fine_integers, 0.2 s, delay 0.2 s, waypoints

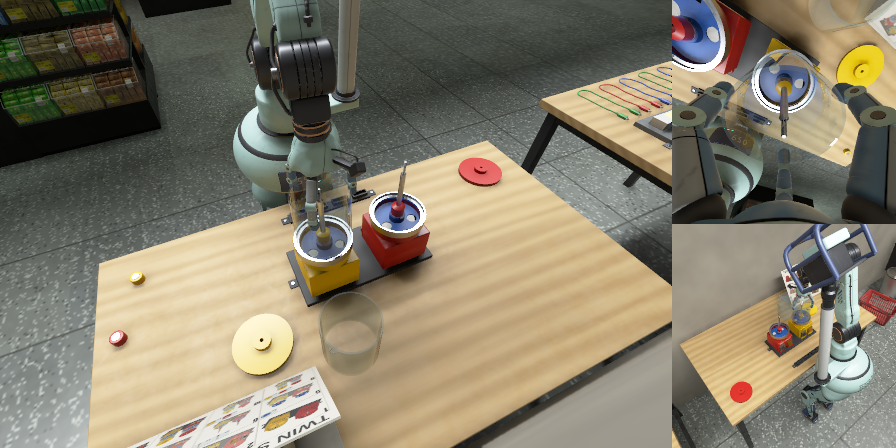R 356 -47 266, 1 1 -100, -1 -100 -1, 118, tips 0 -69 148, 57 33 147, -57 33 147. Base. Camera 793 -185 718, -61 24 -76, 39 92 -3
35559,-4725,26576,-31358,100,-85,11752,0,-6863,14754,5737,3316,14713,-5654,3285,14710,0,0,0

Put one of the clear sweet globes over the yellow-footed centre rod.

35532,-4798,25225,-31409,110,-137,10261,0,-5817,14893,3864,2380,14812,-3784,2341,14806,-12,-40,0
